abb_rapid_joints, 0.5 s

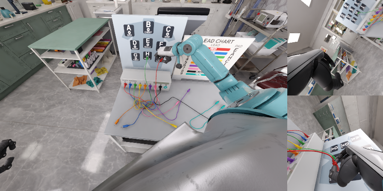R joints 15 56 8 111 54 -62 -20, 519 -440 248, 38 -26 -89, 85 47 23, 1, tips 18 36 105, 18 58 108, 6 45 63. L joints -9 21 29 128 63 -61 -45, 429 338 182, 55 -6 -83, -71 50 -50, 13, tips 18 -27 107, 17 -67 108, 7 -43 74. Torso joints 348. Base. Head -33 52. Camera 117 -41 597, 51 -34 -79, -55 -84 0
T_ROB_R: MoveAbsJ [14.9,55.9,7.9,111.1,53.6,-62.5,-19.8], vmax, fine, tool0;
T_ROB_R: g_MoveTo 0.7;
T_ROB_R: Set_thumb [17.5,35.6,105.2];
T_ROB_R: Set_index [18.4,57.7,107.6];
T_ROB_R: Set_middle [6.5,44.9,62.8];
T_ROB_L: MoveAbsJ [-8.9,20.5,29.1,128.1,63.2,-60.8,-45.3], vmax, fine, tool0;
T_ROB_L: g_MoveTo 12.6;
T_ROB_L: Set_thumb [17.9,-27.4,106.7];
T_ROB_L: Set_index [17.2,-66.8,107.8];
T_ROB_L: Set_middle [6.7,-43.2,73.6];
Set_torso [348.4];
Set_base [0.0,0.0,0.0];
Set_head [-33.3,52.0];

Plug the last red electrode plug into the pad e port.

T_ROB_R: MoveAbsJ [50.3,45.7,-10.0,74.4,77.4,-66.0,-57.2], vmax, fine, tool0;
T_ROB_R: g_MoveTo 0.0;
T_ROB_R: Set_thumb [20.2,53.4,94.5];
T_ROB_R: Set_index [22.4,39.9,95.8];
T_ROB_R: Set_middle [6.5,44.4,62.2];
T_ROB_L: MoveAbsJ [-8.9,20.5,29.1,128.1,63.3,-60.7,-45.4], vmax, fine, tool0;
T_ROB_L: g_MoveTo 12.5;
T_ROB_L: Set_thumb [17.8,-27.5,106.7];
T_ROB_L: Set_index [17.0,-66.6,107.8];
T_ROB_L: Set_middle [6.7,-43.2,73.7];
Set_head [-33.2,52.0];
